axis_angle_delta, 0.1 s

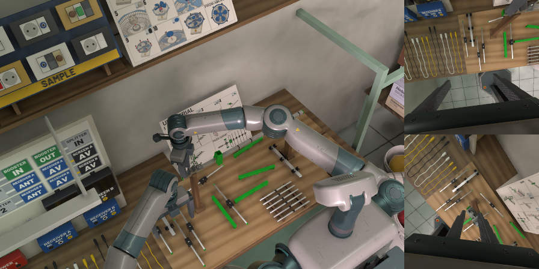R 635 200 325, 0 0 -100, 69 -72 0, 37. L 433 360 368, 0 0 -100, 0 -100 0, 128. Base. Camera -242 569 1666, 57 -30 -77, -53 -85 -6

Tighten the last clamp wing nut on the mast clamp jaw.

right position: 0.0 0.0 -0.1; rotation: 0.00 0.00 1.00 34.5
left position: 0.0 0.0 0.0
base: 0.0 0.0 0.0
